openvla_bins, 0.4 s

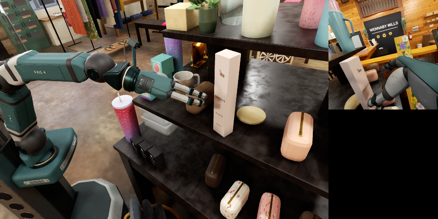R 66 -48 511, 84 13 53, 44 39 -81, 88, tips 15 -5 124, 21 98 126, 4 99 125. Camera 474, -13 -79 -60

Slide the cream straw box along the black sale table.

169 133 147 156 133 120 234 128 128 128 128 128 128 128 128 128
